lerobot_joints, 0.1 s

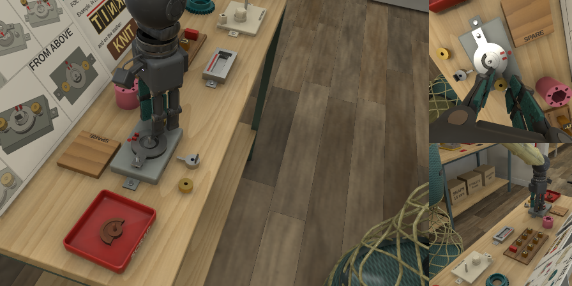R joints 134 27 25 99 -48 -53 15, 775 -248 54, -1 -1 -100, 32 -95 0, 33. Torso joints 570. Camera 851 293 567, -22 -65 -73, -97 24 8
{"j1.pos": 133.7, "j2.pos": 26.9, "j3.pos": 24.9, "j4.pos": 98.7, "j5.pos": -48.1, "j6.pos": -52.8, "j7.pos": 15.2, "grip.pos": 29, "t1.pos": 570.4}

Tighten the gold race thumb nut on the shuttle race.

{"j1.pos": 131.4, "j2.pos": 30.5, "j3.pos": 29.7, "j4.pos": 98.7, "j5.pos": -53.5, "j6.pos": -55.9, "j7.pos": -8.4, "grip.pos": 29, "t1.pos": 571.6}
